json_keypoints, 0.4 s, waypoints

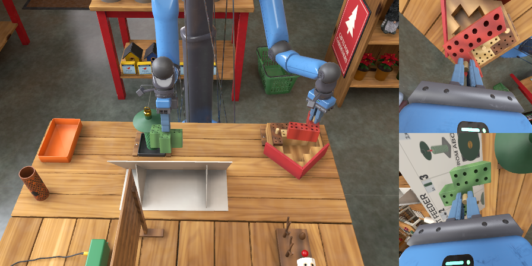R 479 -362 257, 37 -14 -92, -85 36 -39, 13. L 597 222 192, 5 -1 -100, -96 -27 -5, 13. Base. Camera 1309 -553 1201, -61 24 -76, 37 93 0
{"right": {"points": [434.8, -344.4, 367.8, 492.7, -367.5, 263.9, 465.0, -355.7, 251.0]}, "left": {"points": [591.0, 222.8, 311.8, 581.5, 217.2, 191.2, 613.2, 226.2, 192.8]}, "base": [0.0, 0.0, 0.000]}

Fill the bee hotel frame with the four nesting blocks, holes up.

{"right": {"points": [441.8, -283.4, 317.6, 479.1, -295.9, 203.8, 464.8, -282.6, 199.4]}, "left": {"points": [584.6, 256.4, 278.0, 576.1, 252.0, 157.9, 594.2, 260.5, 158.0]}, "base": [0.1, 0.0, 0.000]}
